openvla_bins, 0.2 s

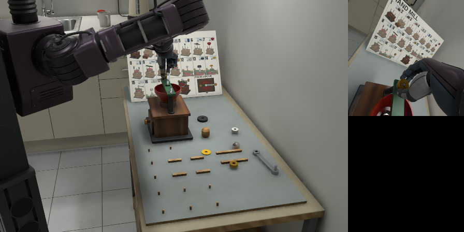R -35 -153 1260, 0 89 45, 22 -44 87, 19, tips 13 23 105, 21 54 106, 5 55 105, -8 33 51, -18 33 46. Base. Camera 656, 0 -89 -46

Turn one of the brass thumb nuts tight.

128 128 128 128 203 165 15 128 128 128 128 128 128 128 128 128 128 128 128 128 128 127 128 128 128
